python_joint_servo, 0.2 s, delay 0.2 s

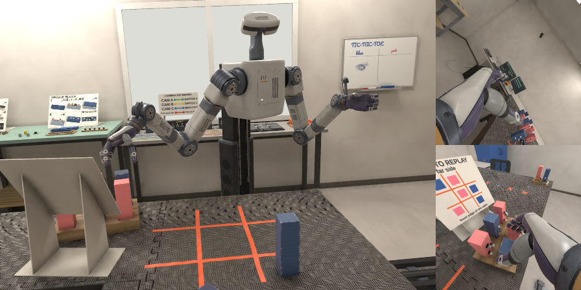R joints -29 19 93 116 30 -81 57, 80 -739 205, 52 -23 -82, -40 -92 0, 78, tips 15 0 125, 21 93 126, 4 94 125, -13 94 122, -28 94 107. L joints 1 16 1 133 -130 38 -105, 506 131 361, 37 -92 16, -93 -38 -1, 96, tips 15 12 123, 21 -106 124, 4 -106 125, -13 -107 122, -28 -104 102. Torso joints 739. Base. Camera 1175 -1172 534, -75 61 -25, 64 77 -5
right.servo_j([-0.504, 0.329, 1.615, 2.030, 0.524, -1.414, 0.993])
right.gripper.move(0.078)
right.move_thumb(0.015, 0.000, 0.125)
right.move_index(0.021, 0.093, 0.126)
right.move_middle(0.004, 0.094, 0.125)
right.move_ring(-0.013, 0.094, 0.122)
right.move_little(-0.028, 0.094, 0.107)
left.servo_j([0.016, 0.284, 0.019, 2.327, -2.274, 0.659, -1.831])
left.gripper.move(0.096)
left.move_thumb(0.015, 0.012, 0.123)
left.move_index(0.021, -0.106, 0.124)
left.move_middle(0.004, -0.106, 0.125)
left.move_ring(-0.013, -0.107, 0.122)
left.move_little(-0.028, -0.104, 0.102)
torso.move(0.739)
base.move(0.000, 0.000, 0.000)

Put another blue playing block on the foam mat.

right.servo_j([-0.489, 0.299, 1.594, 2.015, 0.507, -1.370, 0.980])
right.gripper.move(0.071)
right.move_thumb(0.015, 0.003, 0.125)
right.move_index(0.021, 0.089, 0.126)
right.move_middle(0.004, 0.089, 0.126)
right.move_ring(-0.013, 0.090, 0.122)
right.move_little(-0.028, 0.090, 0.109)
